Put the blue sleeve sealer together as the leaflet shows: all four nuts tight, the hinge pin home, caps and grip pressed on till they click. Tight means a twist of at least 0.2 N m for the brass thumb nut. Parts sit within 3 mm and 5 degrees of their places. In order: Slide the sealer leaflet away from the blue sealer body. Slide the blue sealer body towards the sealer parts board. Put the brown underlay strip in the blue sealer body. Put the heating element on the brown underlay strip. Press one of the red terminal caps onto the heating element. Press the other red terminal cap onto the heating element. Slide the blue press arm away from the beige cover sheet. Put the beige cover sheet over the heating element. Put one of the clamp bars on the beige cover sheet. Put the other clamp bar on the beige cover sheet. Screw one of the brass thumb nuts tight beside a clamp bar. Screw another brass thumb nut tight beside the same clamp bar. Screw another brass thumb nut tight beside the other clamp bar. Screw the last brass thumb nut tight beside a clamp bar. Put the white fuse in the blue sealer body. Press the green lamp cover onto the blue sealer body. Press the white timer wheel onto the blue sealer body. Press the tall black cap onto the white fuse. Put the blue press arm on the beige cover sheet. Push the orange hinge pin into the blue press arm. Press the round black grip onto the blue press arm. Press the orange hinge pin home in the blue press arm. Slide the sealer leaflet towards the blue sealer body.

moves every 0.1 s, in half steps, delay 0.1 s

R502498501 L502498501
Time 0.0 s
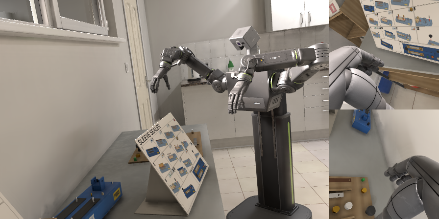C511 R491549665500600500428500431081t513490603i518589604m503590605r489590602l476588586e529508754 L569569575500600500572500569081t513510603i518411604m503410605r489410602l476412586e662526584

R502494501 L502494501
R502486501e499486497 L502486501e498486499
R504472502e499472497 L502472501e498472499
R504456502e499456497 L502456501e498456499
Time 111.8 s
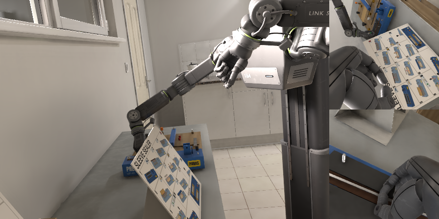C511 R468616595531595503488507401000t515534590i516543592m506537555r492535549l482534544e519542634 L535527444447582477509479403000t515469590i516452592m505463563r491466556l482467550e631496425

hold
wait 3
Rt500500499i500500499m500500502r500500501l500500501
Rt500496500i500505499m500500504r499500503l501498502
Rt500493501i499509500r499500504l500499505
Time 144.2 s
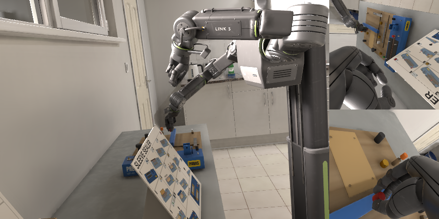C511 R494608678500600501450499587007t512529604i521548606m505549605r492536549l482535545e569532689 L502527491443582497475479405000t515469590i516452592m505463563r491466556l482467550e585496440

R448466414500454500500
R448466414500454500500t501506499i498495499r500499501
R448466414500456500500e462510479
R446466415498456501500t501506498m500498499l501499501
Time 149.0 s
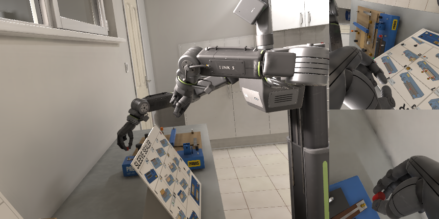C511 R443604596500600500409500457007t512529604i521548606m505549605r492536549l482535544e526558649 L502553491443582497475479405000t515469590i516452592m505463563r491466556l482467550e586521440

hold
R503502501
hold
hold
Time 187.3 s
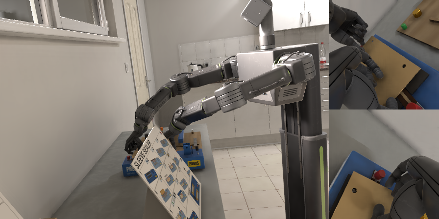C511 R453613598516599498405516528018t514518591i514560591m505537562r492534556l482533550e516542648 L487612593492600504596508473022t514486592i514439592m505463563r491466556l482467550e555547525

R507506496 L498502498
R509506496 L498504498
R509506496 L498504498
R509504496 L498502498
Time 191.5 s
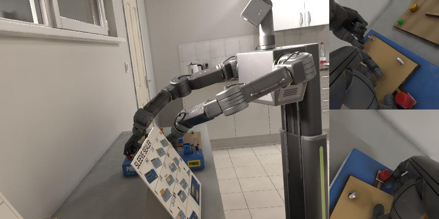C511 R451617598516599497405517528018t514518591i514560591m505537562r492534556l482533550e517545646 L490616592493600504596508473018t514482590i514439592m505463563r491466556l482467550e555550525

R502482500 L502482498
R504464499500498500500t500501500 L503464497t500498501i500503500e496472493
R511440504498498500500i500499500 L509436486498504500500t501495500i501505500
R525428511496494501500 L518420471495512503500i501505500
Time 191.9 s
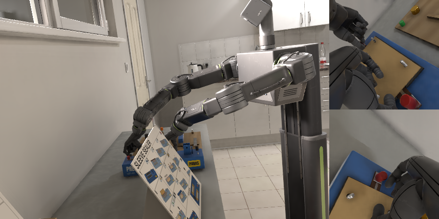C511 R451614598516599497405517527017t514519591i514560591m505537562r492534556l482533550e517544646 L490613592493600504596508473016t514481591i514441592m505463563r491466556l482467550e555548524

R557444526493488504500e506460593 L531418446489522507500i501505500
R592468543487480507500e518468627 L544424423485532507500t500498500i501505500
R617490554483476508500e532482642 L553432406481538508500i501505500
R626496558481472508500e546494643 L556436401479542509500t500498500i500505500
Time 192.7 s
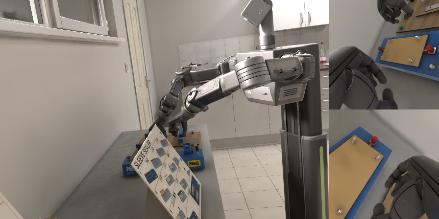C511 R482605613509598485400509501016t514519591i514559591m505537562r492534556l482533550e526536685 L504589565481598490578508438004t515473591i515451592m505463563r491466556l482467550e568525497

R617506554483474506500 L557442399479542509500t500496500e590426437
R603510547485478505500 L557442399481542508500t500499499i500502499e596432444
R571522533491484504500 L555440400481540508500t500496497i501506497m500500498r500500498l500500499
R541532518494492501500 L555440398479540509500t500500499i500501499m500501500r500501500l500500501
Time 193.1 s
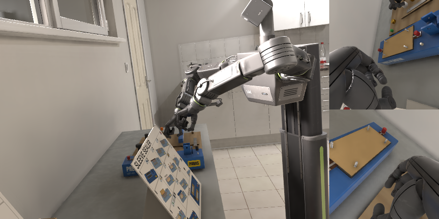C511 R501606622507597476401503486016t514519591i514559591m505537562r492534556l482533550e541537703 L513579548472595484559504420000t515470590i515452592m505463563r491466556l482467550e584513485

R515528505 L555442398479540509500t500497499i500503499m500500499r500500499l501500500
L555442396479542509500t500500502i500497502m500500501r500500501l500500501
L555442398481542508500
L557440397479542509500
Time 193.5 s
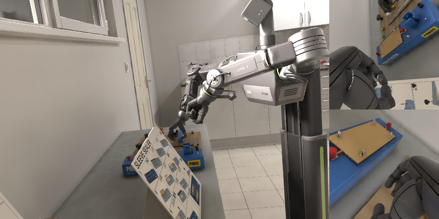C511 R504610623507596475401503484016t514519591i514559591m505537562r492534556l482533550e544539706 L522569530462591481539497408000t515468590i516454591m506463562r492466555l482467550e603510476

L557442399479542509500
L555442400479542509500e584526483
L550446405481540508500e572520490
L546450412483536508500e558514495
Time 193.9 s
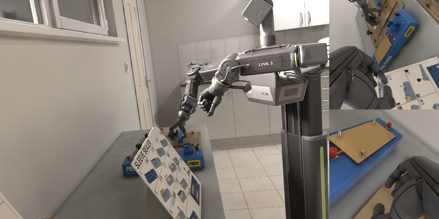C511 R504610623507596475401503484016t514519591i514559591m505537562r492534556l482533550e544539706 L531558513452586481515487402000t515469591i516452592m506463562r492466556l482467550e620516471

L538460430487528507500
L528470451489520505500
L516482472
R502500502
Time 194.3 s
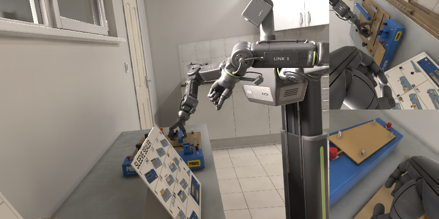C511 R504610623507597475401503484016t514519591i514559591m505537562r492534556l482533550e544539706 L537552501445582484500480402000t515469591i516452592m506463562r492466556l482467550e629519471

hold
hold
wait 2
L502498502500502500500
R500500502
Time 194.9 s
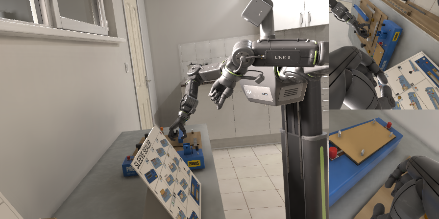C511 R504610623507597475401503484016t514519591i514559591m505537562r492534556l482533550e544539706 L537551500445582483499479402000t515469591i516452592m506463562r492466556l482467550e630519471

hold
L502500502
hold
hold
B497498495
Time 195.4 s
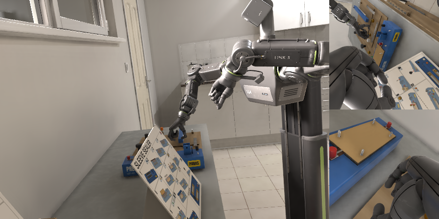C511 R504610623507597475401503484016t514519591i514559591m505537562r492534556l482533550e544539706 L537551500445582484498479402000t515469591i516452592m506463562r492466556l482467550e630519471

B490491482
B480481463
B470474448
B465470439
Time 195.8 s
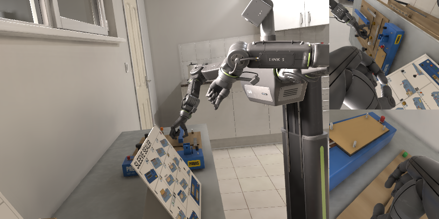C511 R507610632506597475401503489016t514519591i514559591m505537562r492534556l482533550e552539714 L534552507445582487493480402000t515469591i516452592m506463562r492466556l482467550e626519475

R504498507 B465470440
B471474448
B480483464
B491492483
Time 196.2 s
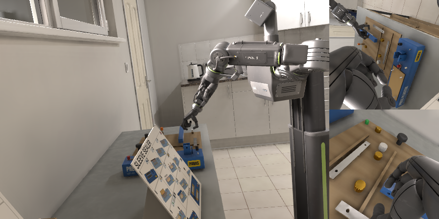C511 R525610670501596473400503505016t514519591i514559591m505537562r492534556l482533550e581539740 L531551543443582495477479405000t515469591i516452592m506463562r492466556l482467550e614519492

hold
hold
hold
hold
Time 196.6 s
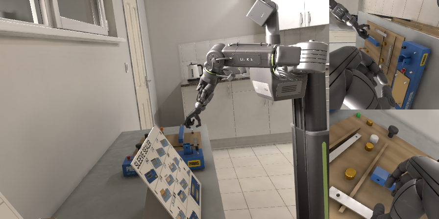C511 R527610673501597474400503508016t514519591i514559591m505537562r492534556l482533550e586539744 L529552546443582497475480405000t515469591i516452592m506463562r492466556l482467550e612519496

hold
hold
L501500497
hold
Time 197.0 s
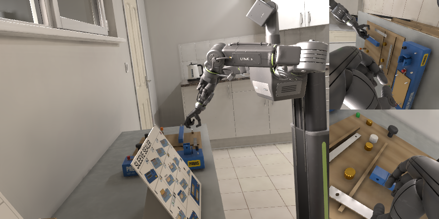C511 R527610674501596474400503508016t514519591i514559591m505537562r492534556l482533550e587539744 L530551547443582497475479406000t515469591i516452592m506463562r492466556l482467550e612519495

hold
hold
hold
R503508501
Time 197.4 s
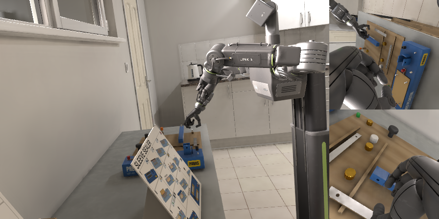C511 R527610674501597474400503508016t514519591i514559591m505537562r492534556l482533550e587539744 L530551546443582497475479406000t515469591i516452592m506463562r492466556l482467550e612519495

R502518499
R502532499
R502538499
R504538500
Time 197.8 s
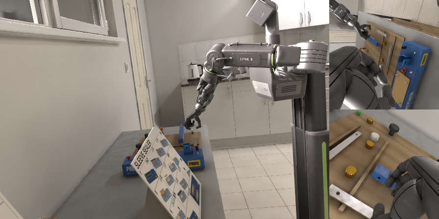C511 R527613674501597474400503508016t514519591i514559591m505537562r492534556l482533550e586540744 L530551546443582497475479406000t515469591i516452592m506463562r492466556l482467550e612519495

R504530500501500502500
R504518500
hold
hold
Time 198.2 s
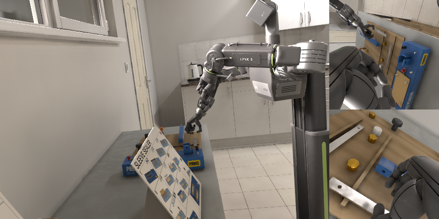C511 R528619674500597474400503508016t514519591i514559591m505537562r492534556l482533550e584542743 L530551547443582497475479406000t515469591i516452592m506463562r492466556l482467550e612519495

hold
R500514500
R500532500500502500500
R501552502
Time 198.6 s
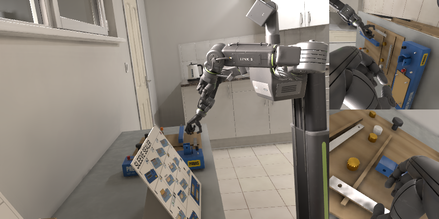C511 R527620674500597474400503508016t514519591i514559591m505537562r492534556l482533550e584543742 L530551546443582497475479406000t515469591i516452592m506463562r492466556l482467550e612519495

R501560502
R503552501
R503536501
R503518501
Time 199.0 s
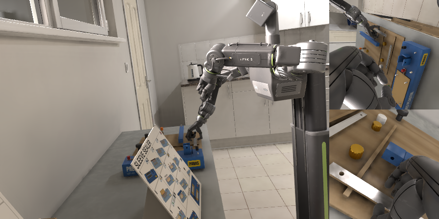C511 R527630674500597474400503509016t514519591i514559591m505537562r492534556l482533550e582547740 L530551546443582497475479406000t515469591i516452592m506463562r492466556l482467550e612519495

hold
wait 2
Rt500502500i500497500
Rt501504500i501495500
hold
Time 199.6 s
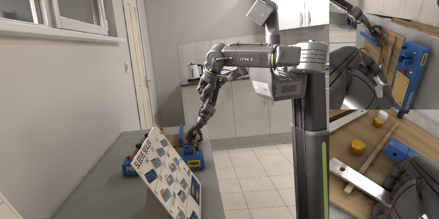C511 R527631674500597474400503509016t514519591i514559591m505537562r492534556l482533550e582549740 L530551546443582497475479406000t515469591i516452592m506463562r492466556l482467550e612519495

Rt501504500i501495500
Ri500495500
Rt500502500i500495500
Ri500497500
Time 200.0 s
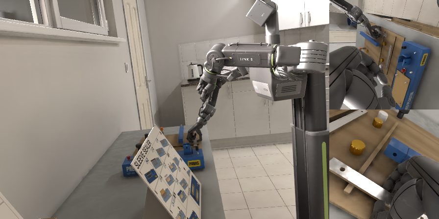C511 R527631674500597474400503509009t515524591i515553592m505537562r492534556l482533550e582549740 L530551546443582497475479406000t515469591i516452592m506463562r492466556l482467550e612519495

R502500499t499500499i500498499m500500499r500500499l500500499
R502502499t500502498i501497498m500500497r500500497l500500498
Rl501500498
Rt501504499i501496499m500500497l501500498
Rm500500497r500500498l501500498
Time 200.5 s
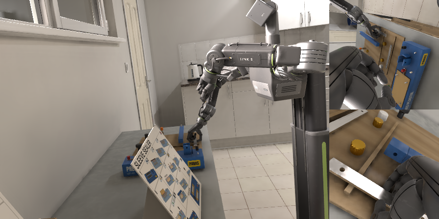C511 R527632674500597474400503509007t515524590i515551591m505537560r492534553l482533549e581549740 L530551546443582497475479406000t515469591i516452592m506463562r492466556l482467550e612519495

Rt500503499r500500498l500500498
Rm500500497r500500498l500500498
Rr500500498l500500498
R502502499
hold
R503500501
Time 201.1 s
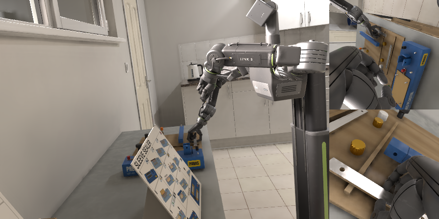C511 R527632674500597474400503509007t515525590i515551592m505537556r492533550l482533545e581549740 L530551546443582497475479406000t515469591i516452592m506463562r492466556l482467550e612519495

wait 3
R500486500
R500468500
R498440501498496501500
R497422504500490500500
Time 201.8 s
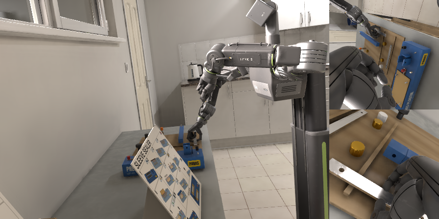C511 R527630674500597474400503509007t515525590i515551592m505537555r492533550l482533545e582548740 L530551546443582497475479406000t515469591i516452592m506463562r492466556l482467550e612519495

R488422508500478500500
R481436512503466501500
R475458513501458502500i500495497m500501499r500501499l500501499
R473476513501454502500
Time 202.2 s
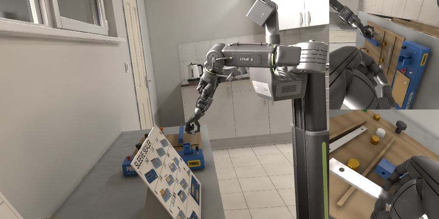C511 R526618675503597475400503498007t515525590i515551592m505537555r492533550l482533545e586541743 L530551546443582497475479406000t515469591i516452592m506463562r492466556l482467550e612519495

R473486513501454502500
R473490513501456502500e481474494
R473490513503456501500
R473492513504456503500
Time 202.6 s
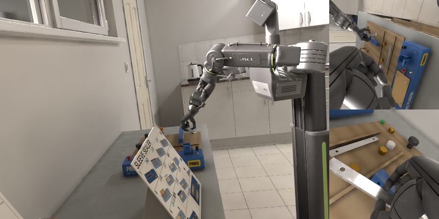C511 R521614677509597477404502471007t515525590i515551591m505538555r492534549l482534544e585537744 L530551547443582497475479406000t515469591i516452592m506463562r492466556l482467550e612519495

R472492516504456503500
R474492515502456504500e478502487
R474490515501456502500
R477492512503454501500
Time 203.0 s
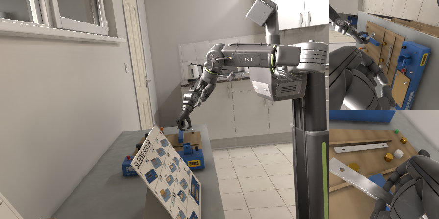C511 R516613680513597482415502448007t515525590i515551591m505538555r492534549l482534544e581534741 L530551546443582497475479406000t515469591i516452592m506463562r492466556l482467550e612519495

R475492513503454501500
R474492511501454502500
R474492511501454502500
R477492512502456504500
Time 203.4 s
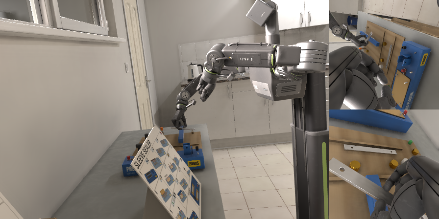C511 R511612683517598487432502427007t515525590i515551591m505538555r492534549l482534544e577537739 L530551547443582497475479406000t515469591i516452592m506463562r492466556l482467550e612519495

R479492511502458504500
R480492510501464502500
R484494508503472501500
R489494505503480501500
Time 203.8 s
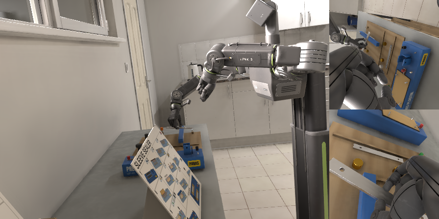C511 R507611685518598492453502412007t515525590i515551591m505538555r492534549l482534544e572540735 L530551547443582497475479406000t515469591i516452592m506463562r492466556l482467550e613519495

R495498503501488502500
R501498502500494500500
R503498501
hold
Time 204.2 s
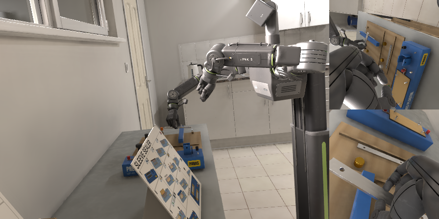C511 R505611685519598494461502408007t515525590i515551591m505538555r492534549l482534544e569541733 L530551546443582497475479406000t515469591i516452592m506463562r492466556l482467550e613519495

hold
hold
R502488499e496484496 L503488501e496490502
R502472499e496468496 L503472501e496472502
R502454499e496452497 L503456501e496454502
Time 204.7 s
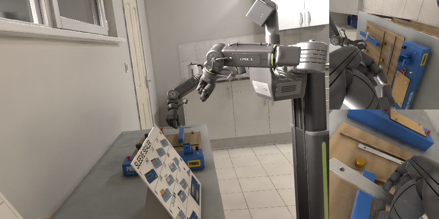C511 R506610685519598495461502408007t515525590i515551591m505538555r492534549l482534544e569540733 L530551547443582497475479406000t515469591i516452592m506463562r492466556l482467550e613519495

R503448501e496450497 L502450499e496448502
R503454501e496456497 L503454501e498454501
R503470501e496472497 L503470501e494472501
Le496488500
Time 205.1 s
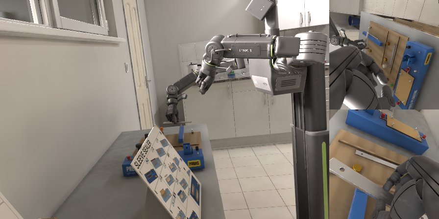C511 R506602685519598495461502408007t515525590i515551591m505538555r492534549l482534544e569532733 L530543546443582497475479406000t515469591i516452592m506463562r492466556l482467550e612511495

hold
hold
hold
hold
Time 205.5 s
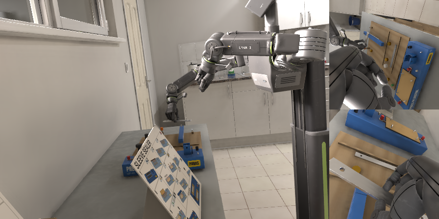C511 R506601685519598495461502408007t515525590i515551591m505538555r492534549l482534544e569530732 L530542547443582497475479406000t515469591i516452592m506463562r492466556l482467550e612509495

B504504507
B513511522
B523521539
R495500489t500502500r499501500 B532529554
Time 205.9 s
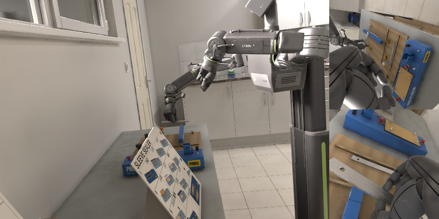C511 R501601678519598495465502406007t515525590i515551591m505538555r492534549l482534544e564530729 L531541541443582494478478405000t515469591i516452592m506463562r492466556l482467550e614509493

B537536565
B540538570
L506498498 B539538568
B535533561
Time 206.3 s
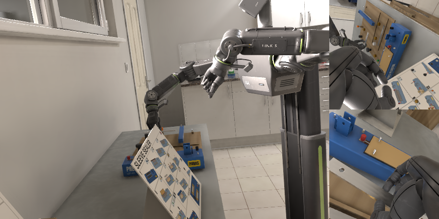C511 R479601633520598499483503402007t515524591i515551591m505538555r491535549l482534544e534530698 L533542503445582485496480402000t515469591i516452592m506463562r492466556l482467550e624509475

B528527549
B519517533
Rt501505498 B509508515
hold
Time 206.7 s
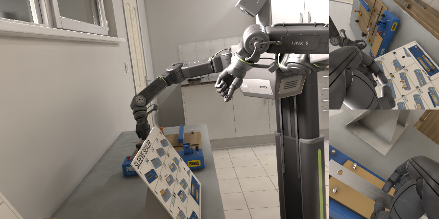C511 R470601602520598502495503400007t515524591i515549590m505538555r491535549l482534544e514530670 L541542479447582478508480402000t515469591i516452592m506463562r492466556l482467550e636510461

Ri500497500
hold
hold
hold
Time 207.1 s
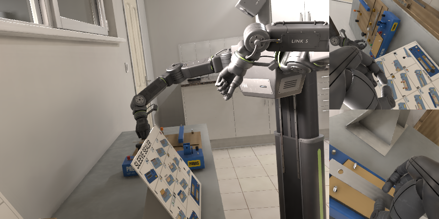C511 R470601604520598501495502400007t515524591i515549591m505538555r491535549l482534544e514530669 L541541481447582478508479403000t515469591i516452592m506463562r492466556l482467550e636509461

hold
hold
hold
hold
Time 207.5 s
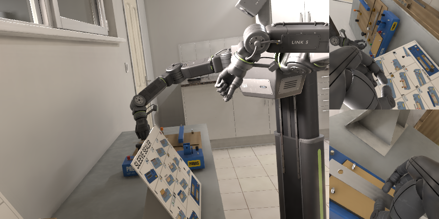C511 R470601603520598502495502400007t515524591i515549591m505538555r491535549l482534544e513530669 L540542480447582478508479403000t515469591i516452592m506463562r492466556l482467550e636509461

hold
hold
R502508502
R504518504
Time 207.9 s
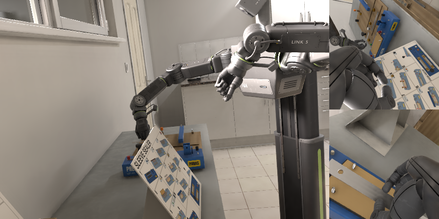C511 R470601603520598501495502400007t515524591i515549591m505538555r491535549l482534544e513530669 L540542480447582478508479403000t515469591i516452592m506463562r492466556l482467550e636509461

R507530505
R507538505
R504538504
R504532504
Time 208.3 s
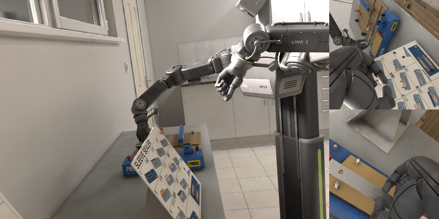C511 R471606603520598501495502400007t515524591i515549591m505538555r491535549l482534544e513532668 L540542481447582478508479403000t515469591i516452592m506463562r492466556l482467550e636509461

R504518502
hold
hold
hold
R502502500506500501500
